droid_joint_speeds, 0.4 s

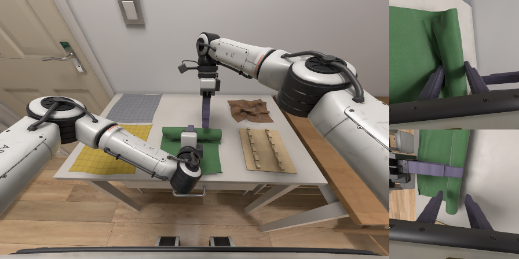R joints 95 -3 -99 33 -67 105 -51, 524 -41 895, -34 0 -94, 94 -3 -34, 54. L joints 82 13 -115 117 11 -97 25, 502 17 841, 89 -2 -45, 45 -4 89, 50. Torso joints 295. Base. Head 0 48. Camera 149 0 1262, 67 0 -74, 0 -100 0

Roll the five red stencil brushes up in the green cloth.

[-0.07, -0.15, -0.01, -0.15, -0.01, -0.02, -0.01, 0.58, 0.00, 0.00, 0.00, 0.00, 0.00, 0.00, 0.00, 0.63, 0.000, 0.000, 0.000, 0.000, 0.00, 0.00]
